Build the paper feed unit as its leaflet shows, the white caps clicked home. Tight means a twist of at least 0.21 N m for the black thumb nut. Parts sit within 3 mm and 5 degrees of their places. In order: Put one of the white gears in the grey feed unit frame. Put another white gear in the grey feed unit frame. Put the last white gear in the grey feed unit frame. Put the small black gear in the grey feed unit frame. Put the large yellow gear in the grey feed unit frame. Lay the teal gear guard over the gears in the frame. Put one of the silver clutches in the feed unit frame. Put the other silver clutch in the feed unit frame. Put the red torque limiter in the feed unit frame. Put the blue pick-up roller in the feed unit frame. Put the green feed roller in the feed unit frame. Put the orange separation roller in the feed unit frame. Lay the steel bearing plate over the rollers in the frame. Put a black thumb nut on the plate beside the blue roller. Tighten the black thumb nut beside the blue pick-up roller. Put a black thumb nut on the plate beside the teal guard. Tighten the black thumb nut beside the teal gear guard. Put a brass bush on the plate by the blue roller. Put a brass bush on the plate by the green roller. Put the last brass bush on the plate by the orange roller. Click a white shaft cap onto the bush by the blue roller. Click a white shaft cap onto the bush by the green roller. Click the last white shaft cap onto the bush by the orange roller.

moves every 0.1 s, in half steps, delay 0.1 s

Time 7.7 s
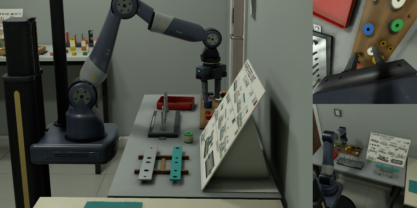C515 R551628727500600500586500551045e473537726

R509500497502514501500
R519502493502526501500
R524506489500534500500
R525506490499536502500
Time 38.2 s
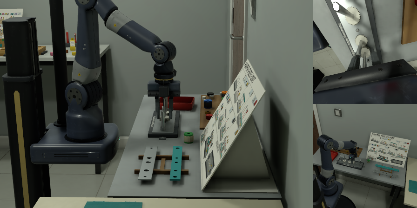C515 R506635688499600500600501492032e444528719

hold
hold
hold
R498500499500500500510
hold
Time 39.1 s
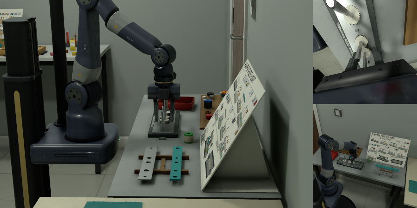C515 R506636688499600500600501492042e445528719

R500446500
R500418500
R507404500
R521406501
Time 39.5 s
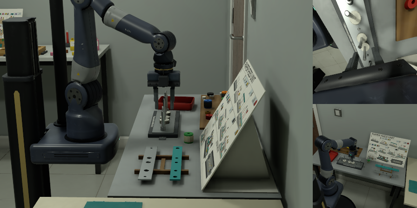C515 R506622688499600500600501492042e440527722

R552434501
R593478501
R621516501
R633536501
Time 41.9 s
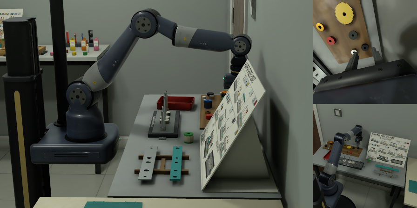C515 R572629689499600500600502492042e492552710

R498528499
R497536501500500500500
R497536501
R497528501
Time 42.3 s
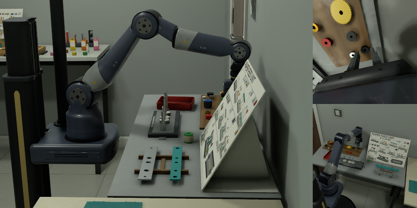C515 R572635689499600500600501492034e493553709

R498518499
R498508499
hold
hold
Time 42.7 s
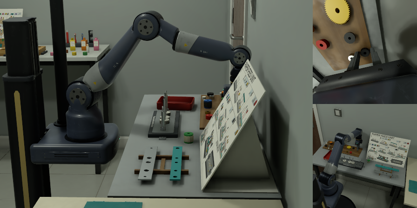C515 R572639689499600500600501492034e494554709

R497498501500500500466
hold
hold
hold
R500496500
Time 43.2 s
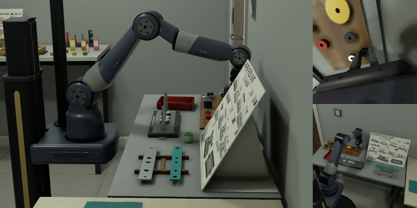C515 R572639689499600500600501492024e494554709

R500482500
R497464501
R486438503
R471422505
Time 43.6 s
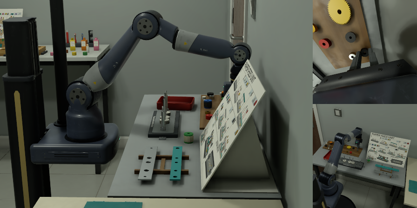C515 R572635689499600500600501492024e493553709

R436428513
R401444524
R379454528
R374462528
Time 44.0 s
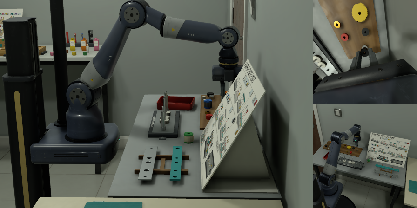C515 R559621692499600500600501492024e479541713

R374466528
R376468529
R376472529
R376478529
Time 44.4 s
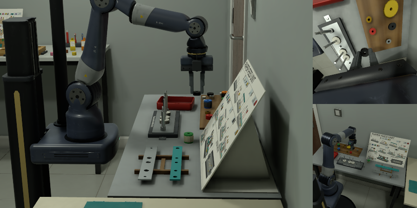C515 R532613698500600500600500492024e454530719

R392498523
R414520518
R452552512
R483574503
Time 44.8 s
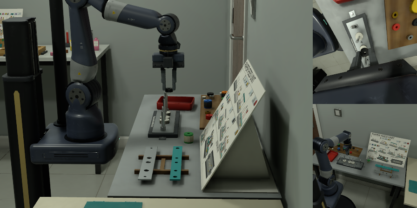C515 R509613703499600500600501492024e432527726

R500574500
R501562498
R500542500
R500528500
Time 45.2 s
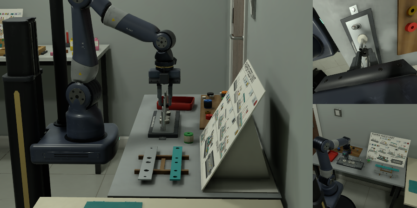C515 R507629704498600500600502492024e438527724

R500512500
hold
R498500499
hold
hold
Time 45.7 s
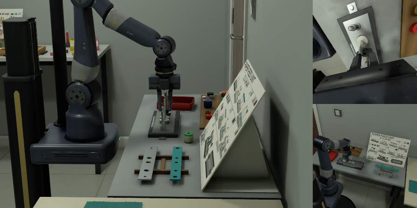C515 R507631704499600500600501492024e439527724

R501502498
R501506498
R500508500
R500506500
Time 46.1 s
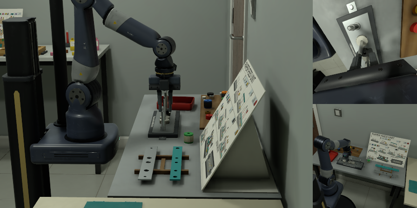C515 R507632703499600500600501492024e440527723

R500504500
R500506500
R500506500
R498504499
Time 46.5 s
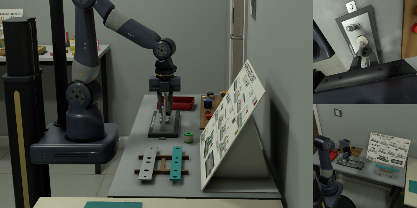C515 R507634704499600500600501492024e441527723

R498504499
R498506499
hold
hold
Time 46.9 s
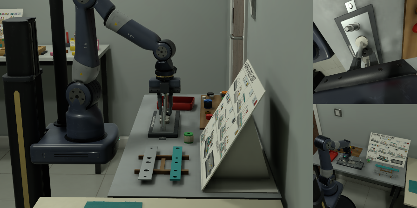C515 R507635704499600500600501492024e441527723

hold
R498504499
R498508499
R498508499
hold
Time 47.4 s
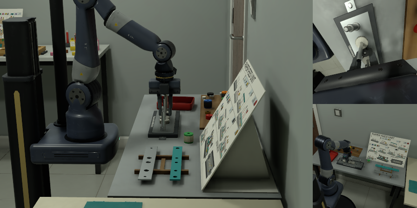C515 R507636704499600500600501492024e442527723

hold
hold
R498500499500500500535
hold
hold
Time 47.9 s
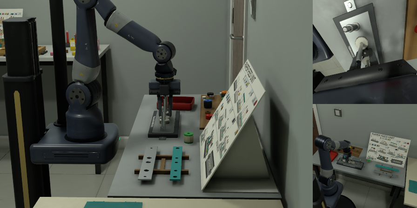C515 R507636704499600500600501492026e442527723

R500498500
hold
hold
hold
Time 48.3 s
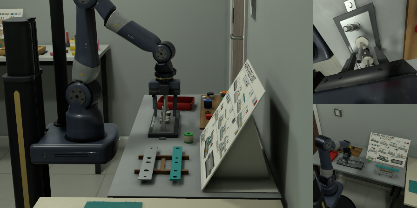C515 R507636704499600500600501492059e442527723

hold
R500490500
R500474500
R498450499
R498424499
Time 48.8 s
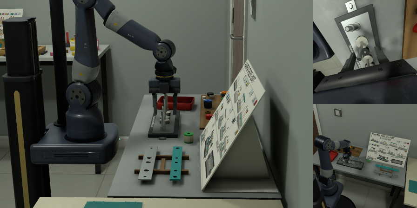C515 R507634704499600500600501492059e440527723

R506406502
R517404504
R546430511
R584474517
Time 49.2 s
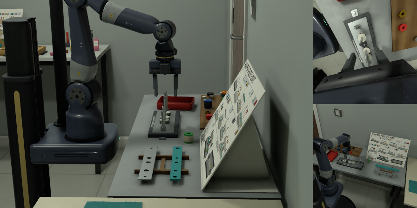C515 R509615704499600500600501492059e433527726

R613512524
R624532526
R624542526
R623548528
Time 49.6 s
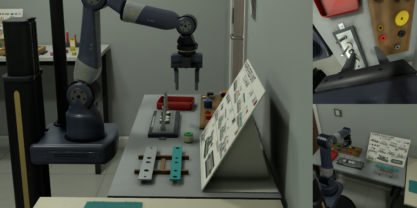C515 R530614709499600500600501492059e452529722

R615548525
R603542522
R586534518
R569528514
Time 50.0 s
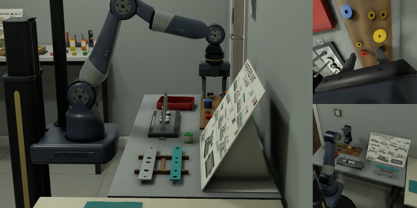C515 R555624714498600500600502492059e476538722

R550522511
R535514509
R518506505
R506502502
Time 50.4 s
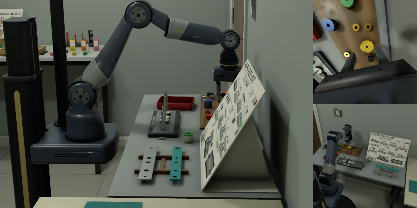C515 R567629717499600500600501492059e487546722

hold
hold
hold
R498512496
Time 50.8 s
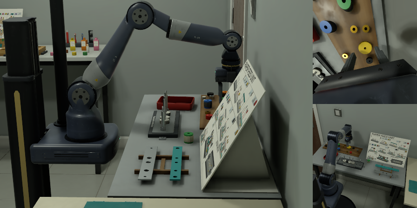C515 R568629717499600500600501492059e487546722

R498526496
R498536499
R498536499
R498528499
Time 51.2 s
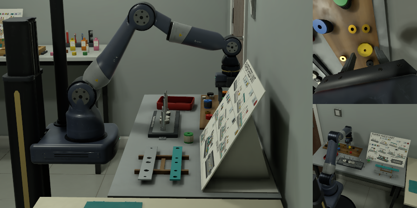C515 R568635717499600500600501492059e489547722

R498518499
R498508499
hold
hold
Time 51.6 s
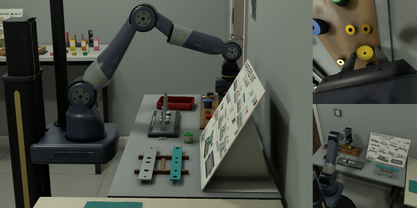C515 R568639717499600500600501492059e490548722

R497498501500500500460
R497498501500500500460
R500498500500500500460
R500498500500500500460
R498500499500500500490
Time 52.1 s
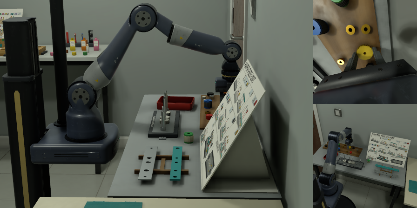C515 R568639717499600500600501492046e490548722

R498498499500500500490
R498496499500500500490
R498480499
R496460499
R484436492
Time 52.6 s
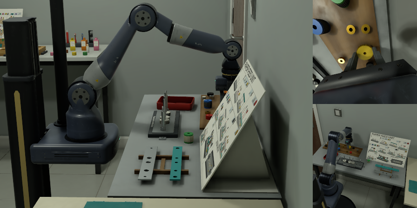C515 R568636717499600500600501492046e490548722

R467422481
R435428460
R405444440
R388458429500500500500
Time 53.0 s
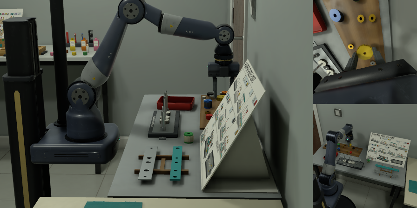C515 R558622711499600500600501492046e480541721

R384464429
R384468429
R384468429
R382472428
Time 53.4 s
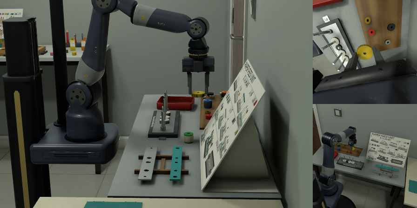C515 R534614695500600501600500492046e459531718

R384478429
R392494434
R410514444
R445548464
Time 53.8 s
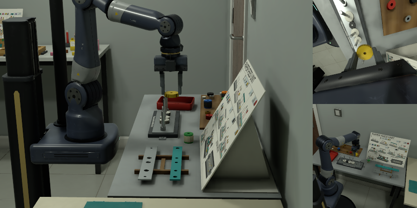C515 R510611681500600501600500492046e441527721

R477576485
R493580496
R498568499
R500546500
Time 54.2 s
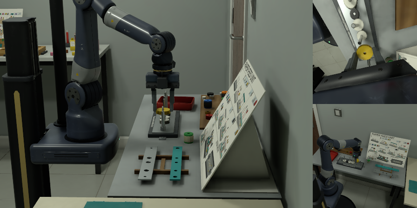C515 R505626678499600501600501492046e442528719

R500530500
R500514500
hold
R500500500
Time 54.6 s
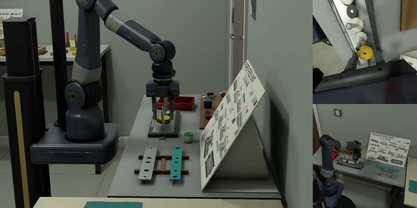C515 R505631678499600500600501492046e445528717

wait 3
R500500500
R501500498
hold
R500500500
hold
hold
R500502500
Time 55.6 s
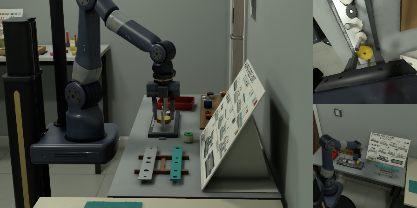C515 R505632678499600500600501492046e445528717

R500504500
R499506502
R499506502
R500506500
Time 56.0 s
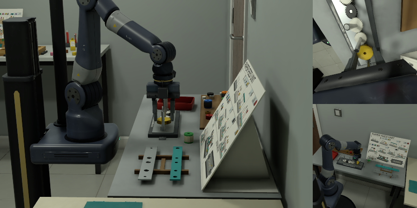C515 R505633678499600500600501492046e446528716

R500504500
R500504500
R500504500
R500504500
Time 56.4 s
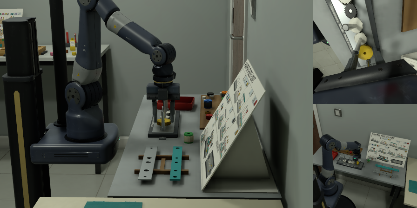C515 R505634678499600500600501492046e446528716

R500504500
R500504500
hold
hold
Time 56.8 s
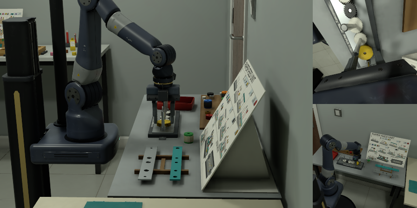C515 R505635678499600500600501492046e447529716

hold
R500504500
R500508500
R500506500
hold
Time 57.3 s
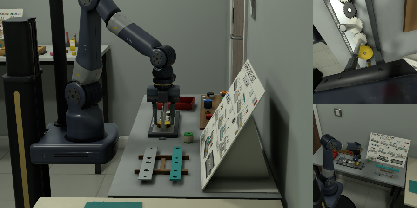C515 R505636678499600500600501492046e447529715

hold
R500500500500500500510
hold
hold
hold
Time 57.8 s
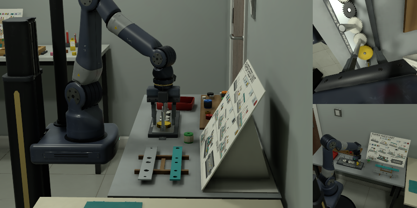C515 R505636678499600500600501492056e448529715

R498492499
R498474499
R499448502
R500422500
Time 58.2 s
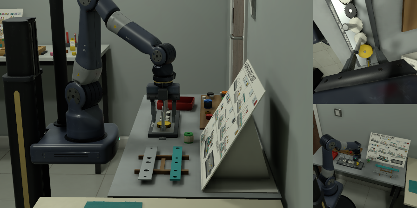C515 R505632678499600500600501492056e446528716

R499410494500496500500
R500408481500488500500
R502428463502472501500
R504460443502454501500
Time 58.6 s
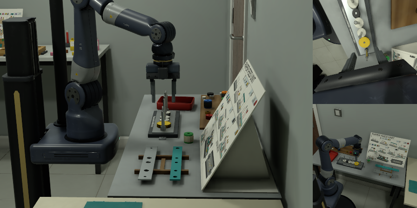C515 R506613675499600500600501499056e440527720

R505488434499442502500
R507500435499438502500
R506504439499436502500
R504506446500438500500
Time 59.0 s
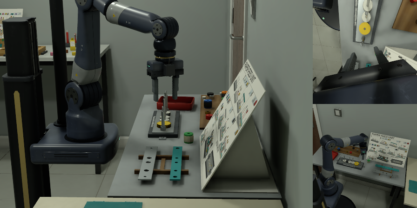C515 R507611662498600501591501541056e445528715

R503506447500436500500
R503508447498436499500
R504512450497436501500
R503512454499438502500
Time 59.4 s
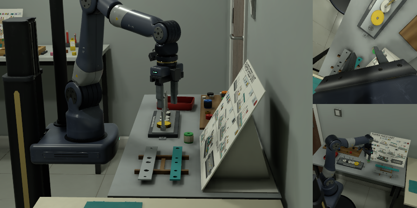C515 R508612650499600500562501578056e450530708

R505510453500436500500
R505512453500436500500
R503512454500438500500
R502512456500438500500
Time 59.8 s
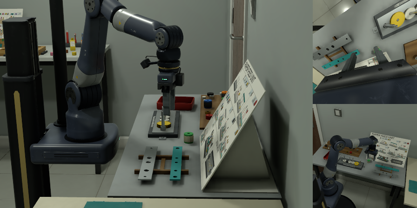C515 R509615640498600500520500598056e454533701

R502512456498436499500
R503512454498438499500
R503512454500436500500
R503512454499438502500
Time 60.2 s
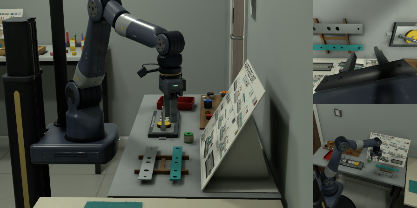C515 R510618629499600500467500594056e459538692

R503512454499438502500
R505514453500438500500
R504514450500436500500
R504514450500436500500
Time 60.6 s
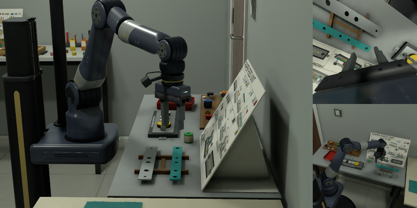C515 R511621620499600500432499573056e461541686

R505514448500436500500
R504516443500438500500
R503516440500440500500
R505516441500446500500
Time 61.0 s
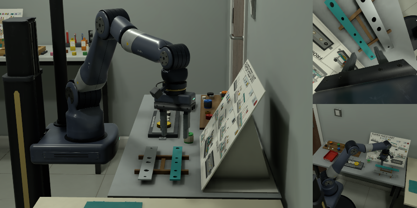C515 R512624608499600501406499534056e465548677

R506514451501460498500
R503510466500476500500
R500504481498490499500
hold
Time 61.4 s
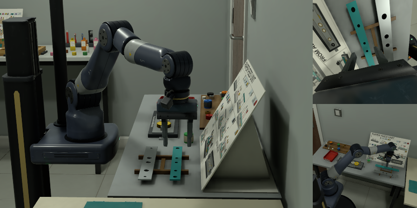C515 R513627598499600501400499509056e468557669

hold
R499498502500500500500
hold
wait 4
R499498504
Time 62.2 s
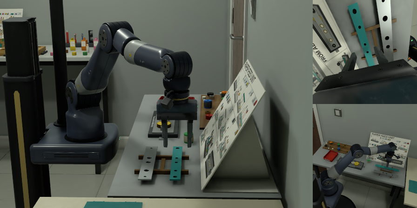C515 R513627598500600501400499508056e468558668

hold
R499498502
hold
R499500502500500500481
R497508501
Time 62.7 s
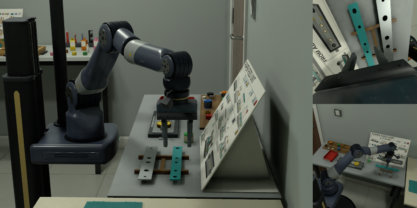C515 R513627598500600501400499508056e468558668

R497520501
R496532499
R496540499
R496538499
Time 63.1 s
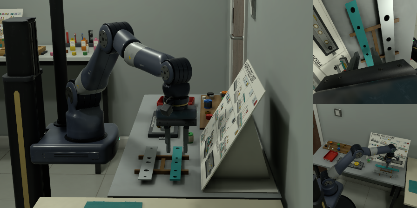C515 R513633598499600501400499508037e468558668

R497530501
R499520502
R499512502
R500506500
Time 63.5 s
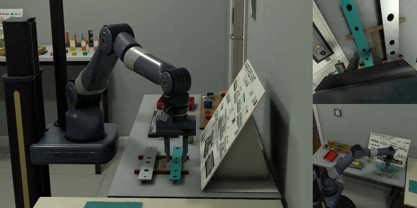C515 R512639598499600501400499508037e469559667

R500502500
hold
hold
R499498502500500500463
hold
